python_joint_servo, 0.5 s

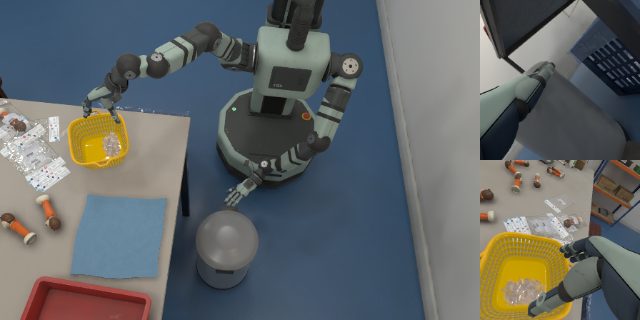R joints 151 16 -30 51 43 -58 32, 488 -593 902, 38 2 -93, -18 -98 -10, 81, tips 13 -10 103, 18 89 104, 3 90 105, -11 90 102. L joints 57 -10 29 61 -37 45 -76, 434 -153 277, 38 -36 -85, -68 52 -52, 24, tips 47 -87 63, 23 -121 82, 3 -126 89, -15 -122 82. Torso joints 348. Camera 1164 -235 1921, -49 5 -87, -6 99 9
right.servo_j([2.641, 0.286, -0.515, 0.891, 0.742, -1.020, 0.555])
right.gripper.move(0.081)
right.move_thumb(0.013, -0.010, 0.103)
right.move_index(0.018, 0.089, 0.104)
right.move_middle(0.003, 0.090, 0.105)
right.move_ring(-0.011, 0.090, 0.102)
left.servo_j([0.990, -0.183, 0.501, 1.059, -0.652, 0.791, -1.326])
left.gripper.move(0.024)
left.move_thumb(0.047, -0.087, 0.063)
left.move_index(0.023, -0.121, 0.082)
left.move_middle(0.003, -0.126, 0.089)
left.move_ring(-0.015, -0.122, 0.082)
torso.move(0.348)

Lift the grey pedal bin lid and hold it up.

right.servo_j([2.642, 0.286, -0.514, 0.893, 0.743, -1.018, 0.555])
left.servo_j([1.119, -0.148, 0.539, 1.200, -0.640, 0.785, -1.373])
left.move_index(0.023, -0.120, 0.082)
left.move_middle(0.003, -0.129, 0.085)
